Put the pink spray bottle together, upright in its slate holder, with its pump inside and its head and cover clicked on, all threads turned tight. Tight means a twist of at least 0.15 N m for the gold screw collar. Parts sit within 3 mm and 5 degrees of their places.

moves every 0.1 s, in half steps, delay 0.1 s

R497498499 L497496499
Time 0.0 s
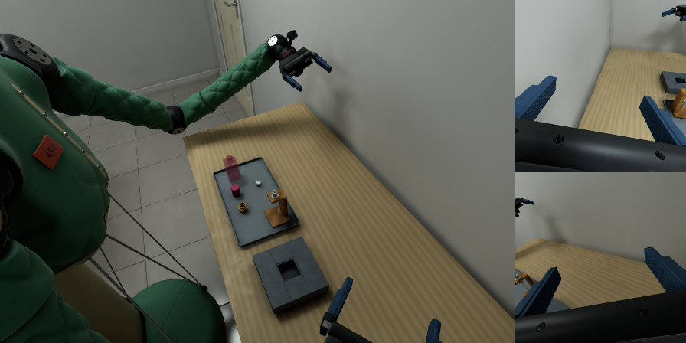C545 R537611291555519581583496445110e416686263 L536613467552520417415522452110e395655493

R497494499 L497492499
R497482499e507484501 L497482499e508482499
R498466501e505468502 L497468499e507466497
R497452499e507456501 L498454501e507454497
R497444499e513452499 L496444500e511452500
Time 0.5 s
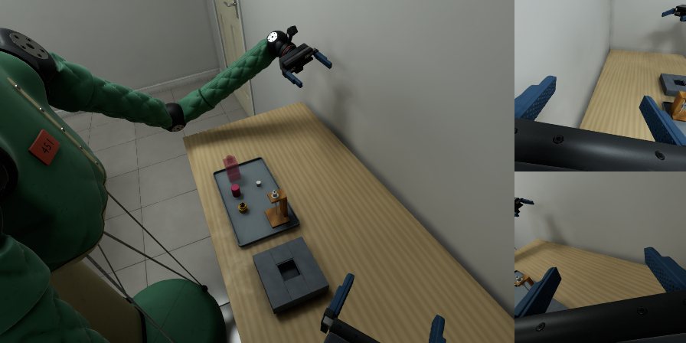C545 R537607291555519581583496445110e417683263 L536608467552520417415522452110e395651493

R497446499e513454499 L497444499e511452500
R498452501e509456500 L497452499e510454498
R498454501e507456501 L498454501e510456498
R497454499e507456501 L498454501e509456496
R497454499e507456501 L497454499e510456498
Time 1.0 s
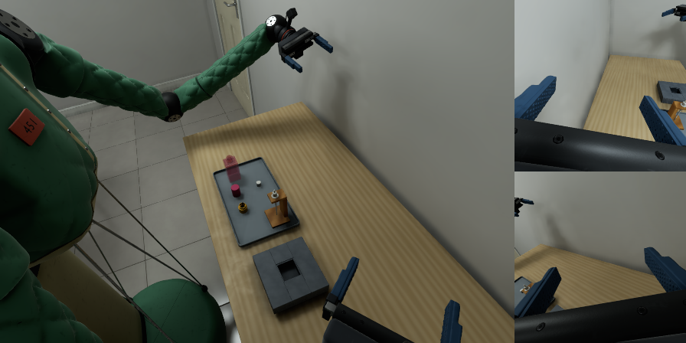C545 R537594291555519581583496445110e418671262 L536595467552520417415522452110e395639493

R497458499e504458505 L497458499e507456497
R497456499e506456504 L497454499e508454499
R497456499e505456502 L497456499e507456497
R497460499e502456504 L497460499e506456495
R497476499e499468507 L497476499e506468493
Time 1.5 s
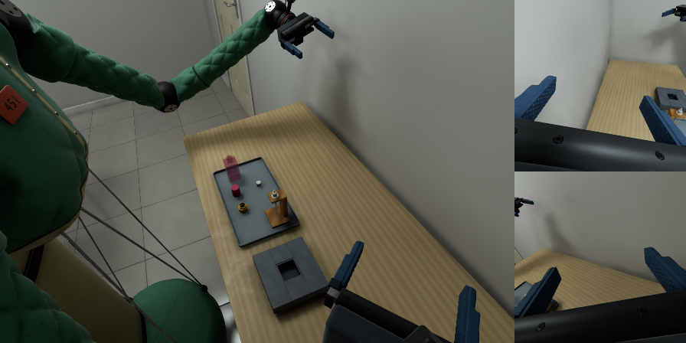C545 R537583291555519581583496445110e417660262 L536584467552520417415522452110e395628494

Re501486506
hold
hold
hold
hold
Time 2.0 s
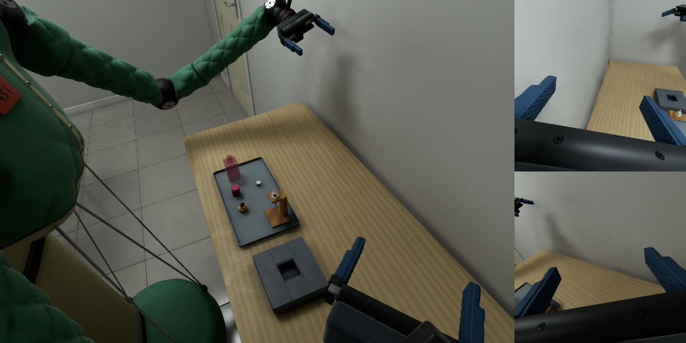C545 R537582291555519581583496445110e416656263 L537583467552520417415522452110e395625493

L485504496500500500464
L469514490
L447534480503500503500
L429550473505502506500
L415562468509502511500
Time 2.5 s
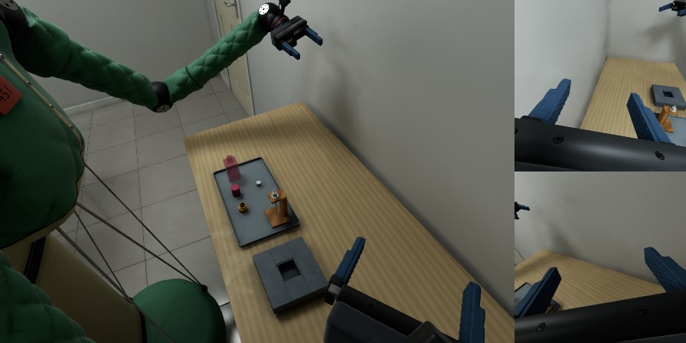C545 R537582291555519581583496445110e416656263 L529588464552523417415521452074e388627493

L411566468513504514500
L408570467516504517500
L408570467516504517500
L408572467517504519500
L411568468516504517500
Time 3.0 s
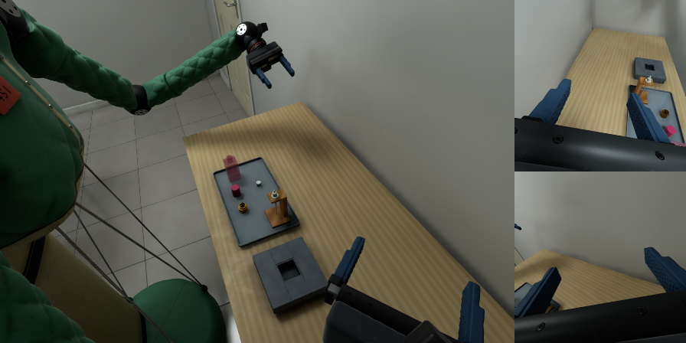C545 R537581291555519581583496445110e416656263 L506607456545539420411515457074e365630497

L408568467516506517500e431494511
L408570467517506519500e432494509
L408570467519504518500
L408568467518504516500
L409568469518504516500
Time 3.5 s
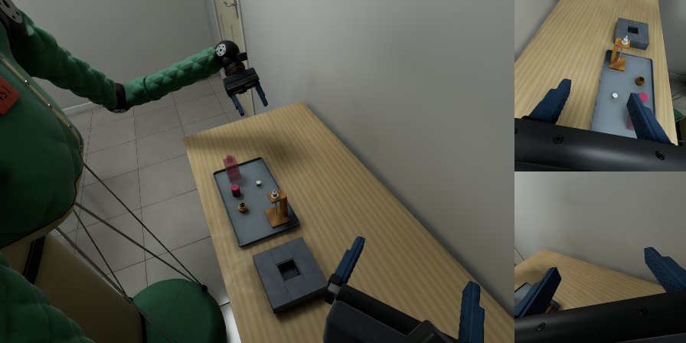C545 R537581291555519581583496445110e416656263 L482626448536558427408508462074e344628501

L408570467516504517500
L414572464516504515500
L422572463515504513500
L439568466511504510500
L458554471507502506500
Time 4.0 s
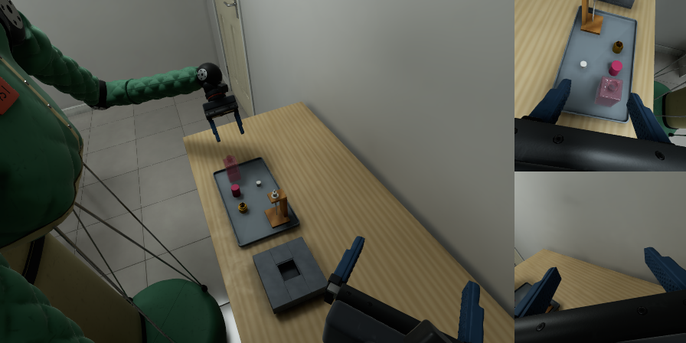C545 R537581291555519581583496445110e416656263 L461645439525572435406501465074e326624503

L477542478
L491524484
L497512493
L498502496
hold
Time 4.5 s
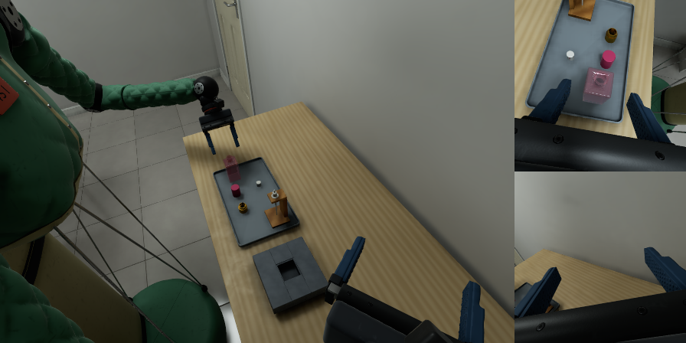C545 R537582291555519581583496445110e417656263 L456653435523573436406500466074e322625501

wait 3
L497496499
L497496497
L497496497
hold
hold
L501508493
